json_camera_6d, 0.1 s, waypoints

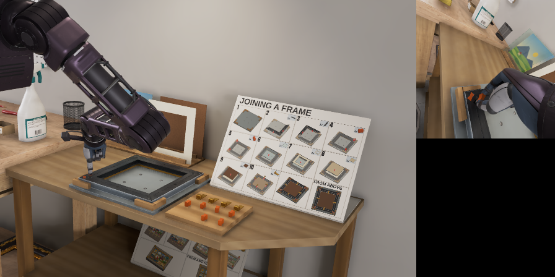R -350 91 1466, -6 95 29, -22 -30 93, 5, tips 13 26 104, 13 49 105, 5 38 53, -9 35 47, -18 35 42. Base. Camera 585, 6 -95 -29
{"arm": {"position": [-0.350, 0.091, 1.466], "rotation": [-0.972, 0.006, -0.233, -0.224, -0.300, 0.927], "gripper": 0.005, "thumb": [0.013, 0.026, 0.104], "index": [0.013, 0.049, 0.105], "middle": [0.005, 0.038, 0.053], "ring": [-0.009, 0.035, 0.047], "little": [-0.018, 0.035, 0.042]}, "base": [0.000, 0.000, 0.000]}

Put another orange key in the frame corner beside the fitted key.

{"arm": {"position": [-0.350, 0.097, 1.466], "rotation": [-0.973, 0.006, -0.233, -0.224, -0.300, 0.927], "gripper": 0.000, "thumb": [0.014, 0.038, 0.101], "index": [0.015, 0.038, 0.101], "middle": [0.005, 0.038, 0.053], "ring": [-0.009, 0.035, 0.047], "little": [-0.018, 0.034, 0.043]}, "base": [0.000, 0.000, -0.001]}
